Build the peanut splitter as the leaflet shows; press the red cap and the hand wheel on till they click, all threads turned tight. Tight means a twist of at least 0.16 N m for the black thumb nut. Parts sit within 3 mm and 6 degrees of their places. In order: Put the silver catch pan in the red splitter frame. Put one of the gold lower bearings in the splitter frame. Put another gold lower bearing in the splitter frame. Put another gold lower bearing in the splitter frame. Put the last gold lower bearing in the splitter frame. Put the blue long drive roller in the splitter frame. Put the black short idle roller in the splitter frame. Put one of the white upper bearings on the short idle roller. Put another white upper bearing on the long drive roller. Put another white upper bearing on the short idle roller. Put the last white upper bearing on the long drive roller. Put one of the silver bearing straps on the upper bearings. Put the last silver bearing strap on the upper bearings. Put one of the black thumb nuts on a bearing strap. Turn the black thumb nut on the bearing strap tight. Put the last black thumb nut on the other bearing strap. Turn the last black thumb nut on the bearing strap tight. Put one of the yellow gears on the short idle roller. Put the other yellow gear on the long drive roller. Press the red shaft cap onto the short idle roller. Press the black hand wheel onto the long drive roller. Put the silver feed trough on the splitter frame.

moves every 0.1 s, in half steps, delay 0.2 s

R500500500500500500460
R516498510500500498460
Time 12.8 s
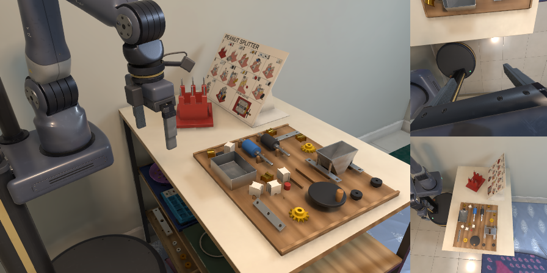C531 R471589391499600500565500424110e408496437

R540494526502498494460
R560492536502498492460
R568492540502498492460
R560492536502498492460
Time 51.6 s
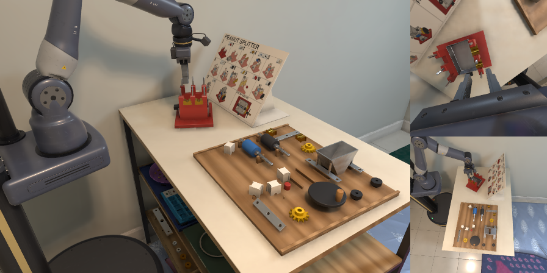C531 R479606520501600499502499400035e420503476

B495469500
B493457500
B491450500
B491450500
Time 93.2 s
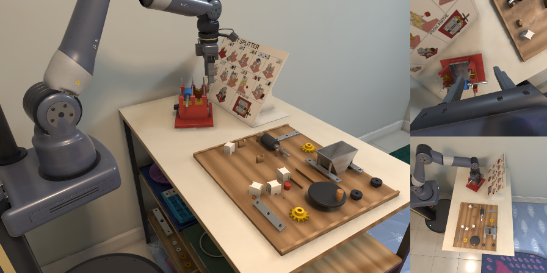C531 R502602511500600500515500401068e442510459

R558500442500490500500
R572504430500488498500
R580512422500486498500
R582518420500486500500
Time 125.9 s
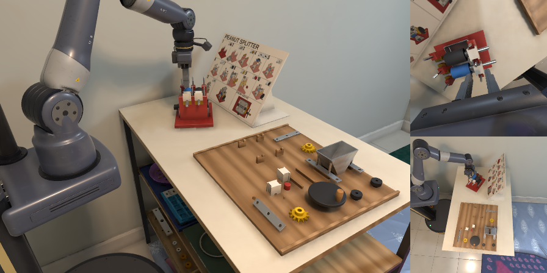C531 R479609520500600499502499400030e433507463

hold
hold
hold
R516496468500498500508
R534490436500494500500
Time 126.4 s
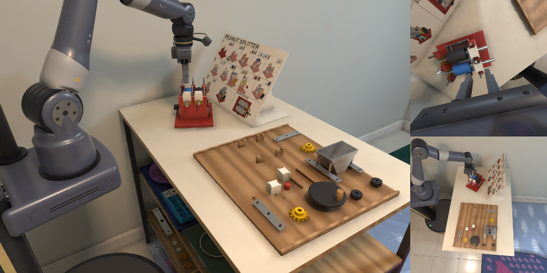C531 R479606520500600499502499400030e432506462

R549486412502492500500
R557484398500490500500
R563484390500490500500
R563486390500490498500
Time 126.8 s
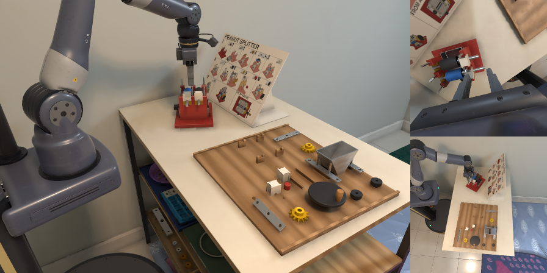C531 R486604508499600499506499400038e433504455

R561488390500488498500
R561490388500488500500
R563494392498490500500
R565498392498490498500
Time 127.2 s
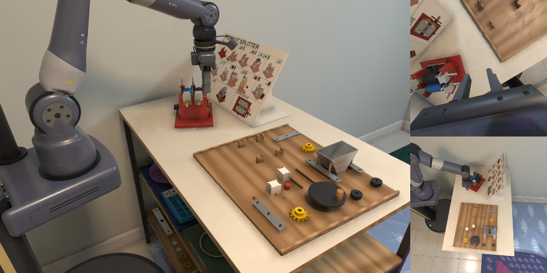C531 R500601484500600500514500401038e436502445

R563506390500490498500
R561512390500490500500
R561518390498488500500
R561524394498488498500
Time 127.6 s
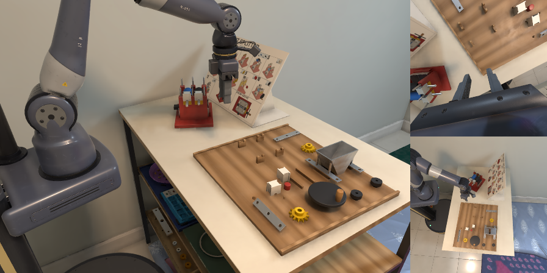C531 R514601460500600500522501402038e442503437

R561536398498490498500
R557550400500492498500
R553566406500492498500
R551576414498492498500
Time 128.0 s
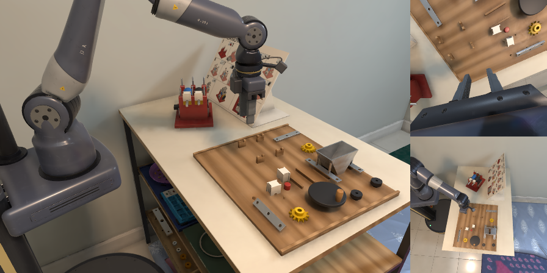C531 R527607437500600500530500405038e452508429

R546582422498492500500
R542582430498492498500
R528574452
R514560474500498498500
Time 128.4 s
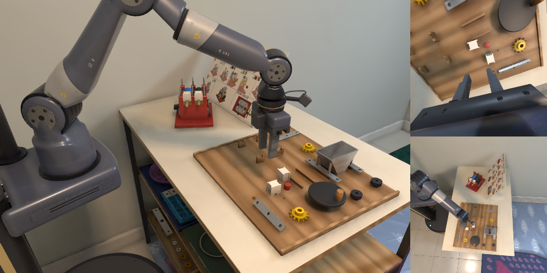C531 R538623417499600500536501407038e466519420

R506532492
R500510498
hold
hold
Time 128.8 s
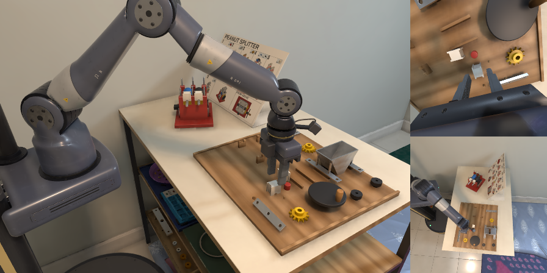C531 R543636410500600500538500408038e473528416

hold
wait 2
R498500502
R498500504
hold
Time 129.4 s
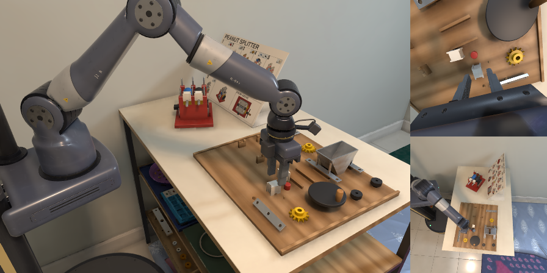C531 R543636410501600500538500408038e473528416

hold
hold
R496512500500504502500
R492526500500506502500
R494530500
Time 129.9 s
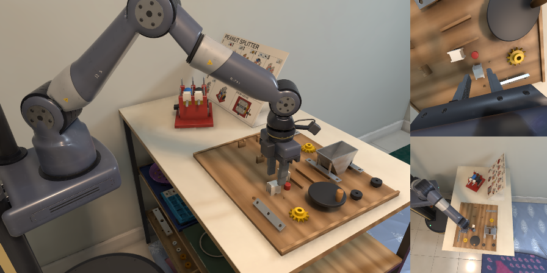C531 R543636411501600500538500408038e473528417

R496524500
R498514500
R498504500
hold
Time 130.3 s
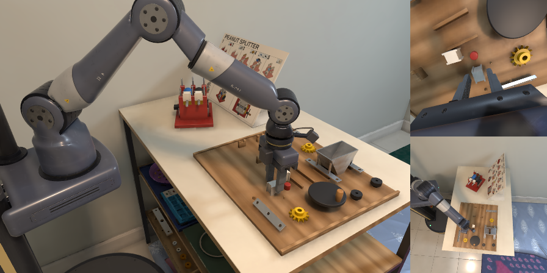C531 R542642411500600500536500407038e475530417

R498498500498500500462
hold
hold
hold
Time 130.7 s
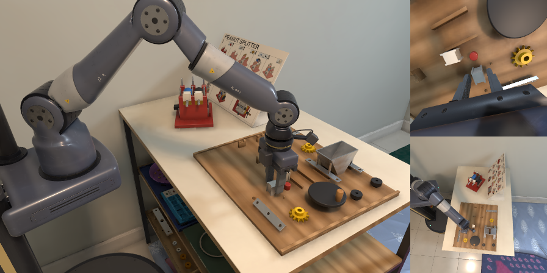C531 R542643411500600500536500407035e475531417

hold
hold
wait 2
R498480500
R498462500
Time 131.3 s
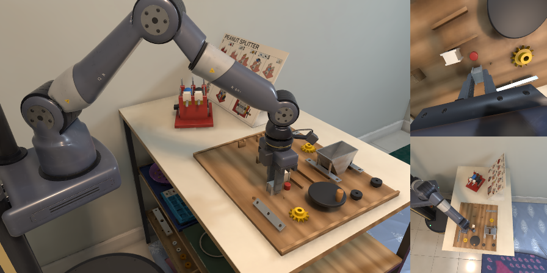C531 R542643411500600499536500407022e475531417

R498458500
R498464500
R498478500
R498492500
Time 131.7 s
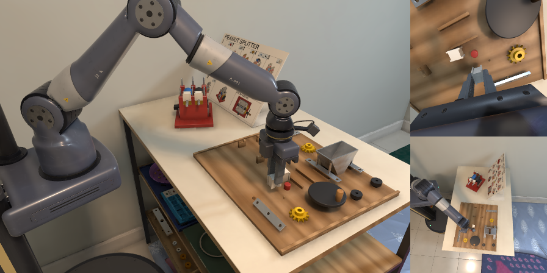C531 R542636411500600499536499407022e473528417

hold
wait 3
B501501500
hold
hold
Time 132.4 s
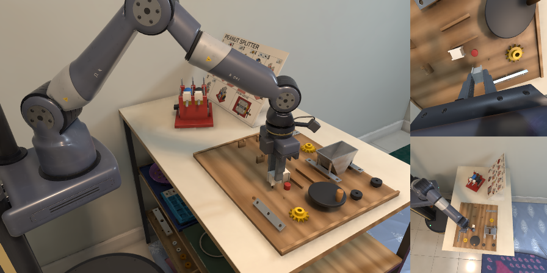C531 R542634411500600499536500407022e472526417

hold
R500492530500502500500
R502484564500504500500
R503480590500506500500
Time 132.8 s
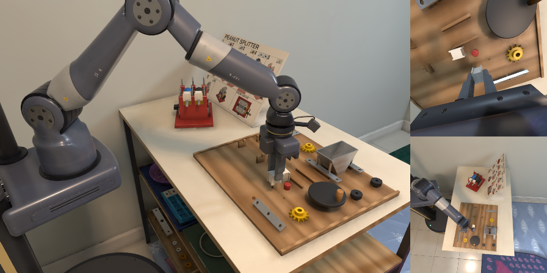C531 R542634412500600499536500407022e472526417

R503476604502506500500
R499474612502508498500
R493474614502508498500
R485474614502508500500
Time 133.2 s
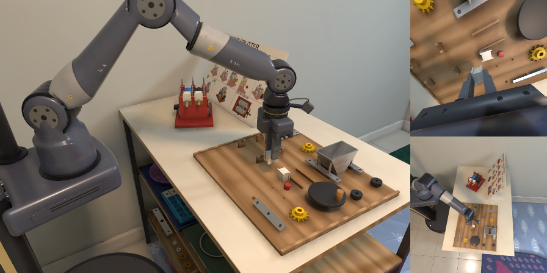C531 R543630432500600500531500405022e471525427

R479472612500508500500
R473472610500508500500
R469472610502508500500
R465470608502508500500
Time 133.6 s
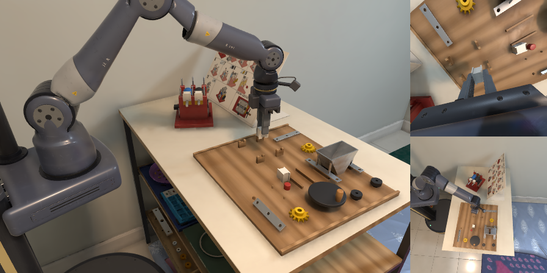C531 R539624458500600499525499403022e468523439

R463470606502506500500
R461472606500506502500
R457472606500508502500
R451472604502508500500
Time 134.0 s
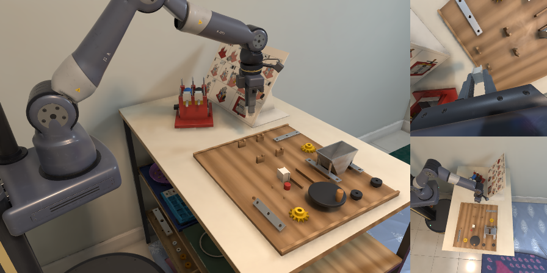C531 R532618482500600500520500402022e463521449

R449472602502508500500
R447472600500508500500
R445472600500508500500
R439472596502508500500
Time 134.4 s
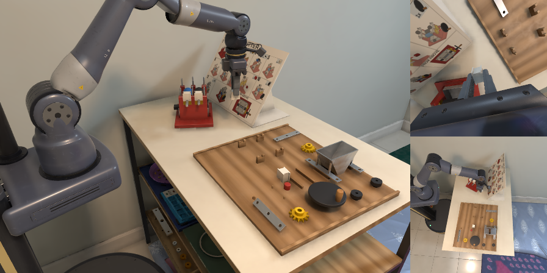C531 R522612505500600500513500401022e457520460

R433472594502506500500
R429472588500506502500
R425474584500508502500
R424476578502508500500
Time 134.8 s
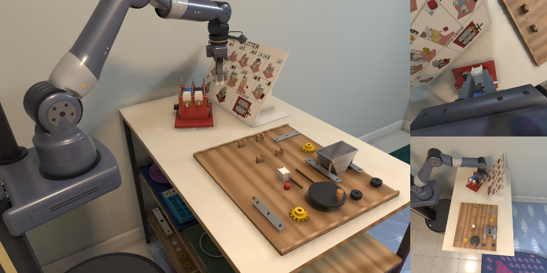C531 R508606527501600500508500400022e450521469

R426478570502506500500
R446498550
R468520530500502500500
R486518512
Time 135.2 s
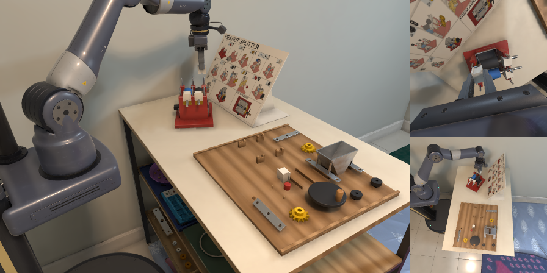C531 R492602544500600500503500400022e443521476

hold
hold
hold
hold
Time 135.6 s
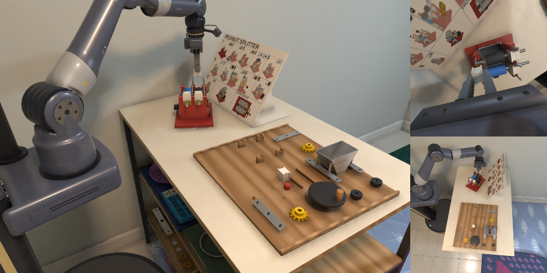C531 R489605546500600500502500400022e441523479

hold
hold
R500496494
hold
R500498496
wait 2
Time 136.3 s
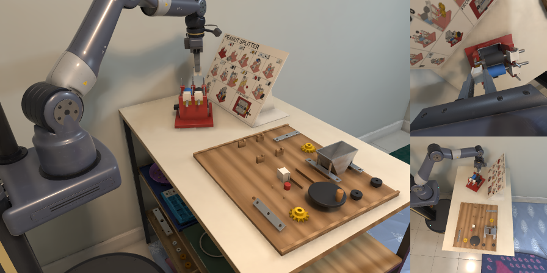C531 R489605546500600500502500400022e441522479

R500516500
R502536502500502500500
R500546500
R500542498
R498536498
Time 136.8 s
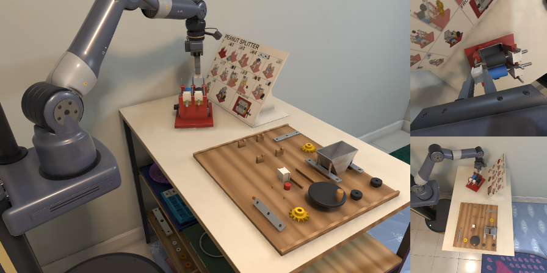C531 R489609546500600500501500400022e442524480

R500530498
R500524498
R500520498
R500512498
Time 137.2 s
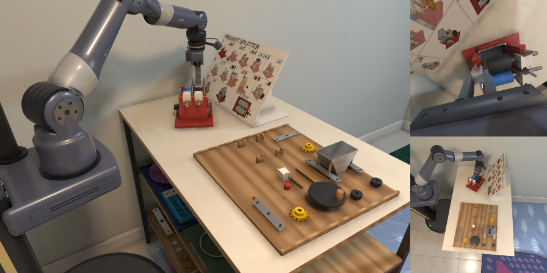C531 R489618546500600500501500400022e443527482

hold
hold
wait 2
R500500498500500500510
R500500498500500500508
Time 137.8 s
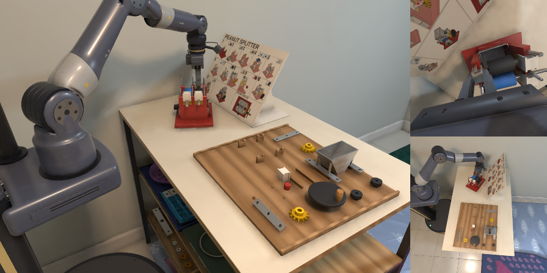C531 R489620546500600500501500400022e444528483

hold
hold
R500490496
R500476496
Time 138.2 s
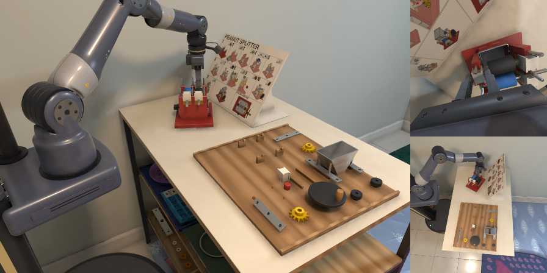C531 R489621546500600499501499400030e444528483

R498460496
R498450498
R500448498
R500454496
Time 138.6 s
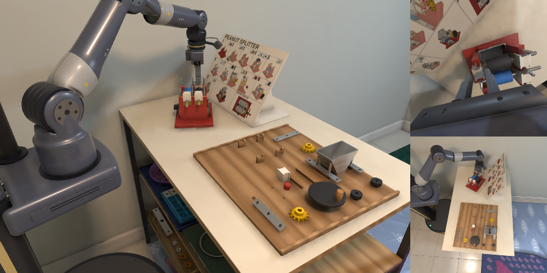C531 R489615546500600500501500400030e443526482

R500468496
R498484498
hold
hold
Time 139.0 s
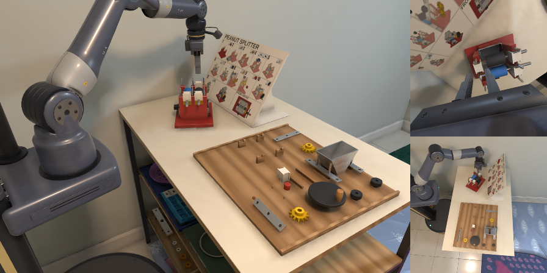C531 R489606546500600500501500400030e442523480

hold
R524504478500506500508
R552510456500514500500
R574514438500522500500
R582516428500526500500
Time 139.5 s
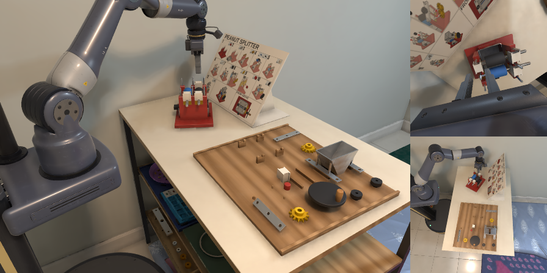C531 R491607545500600499499499400031e443523479

R586518419500530500500
R583520414500530498500
R577520408500530498500
R571520402500530500500
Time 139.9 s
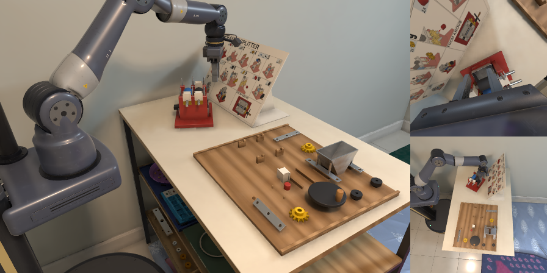C531 R509611530500600499480499402038e452525473

R567520402500530500500
R563522400500530498500
R559520396500530498500
R555518394500530498500
